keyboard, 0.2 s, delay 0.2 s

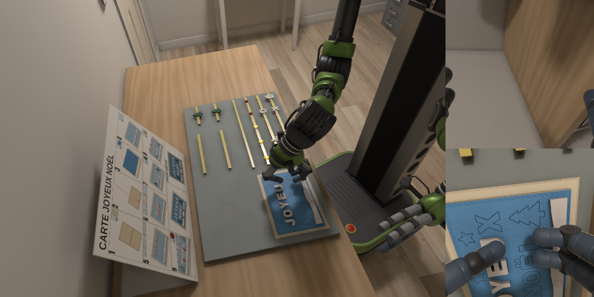R 120 741 500, 10 99 2, 98 -10 16, 24, tips 0 -22 131, 12 19 130, -12 19 131. L 285 633 264, -85 34 -40, 31 94 15, 126, tips 0 75 145, 12 -74 147, -12 -74 147. Base. Camera 776, -7 76 65, 100 9 0

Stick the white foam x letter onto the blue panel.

R> r4 w45 j2 x1
